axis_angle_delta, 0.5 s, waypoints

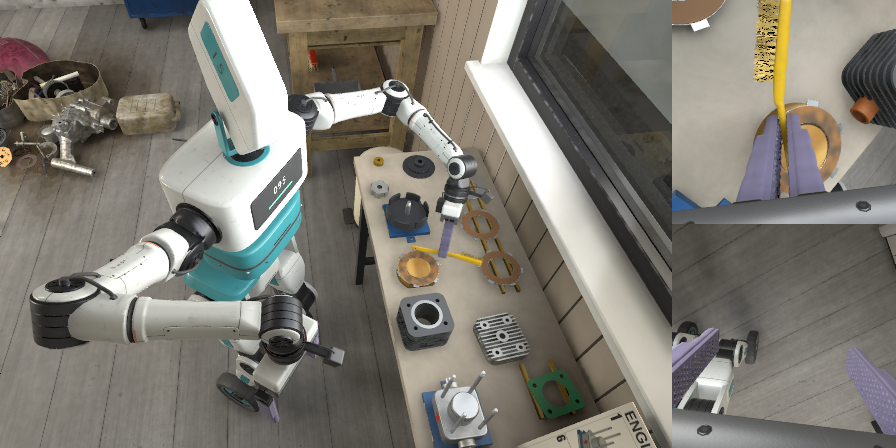R 382 -335 305, 0 0 -100, 0 -100 0, 128. L 511 259 80, 14 -44 -89, 8 -89 45, 7. Base. Camera 595 -574 1188, -29 55 -79, 88 48 1

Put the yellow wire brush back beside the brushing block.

left position: 2.3 4.1 -1.7; rotation: 0.52 -0.06 -0.85 33.5; gripper: 0.0
base: 0.0 0.0 0.0
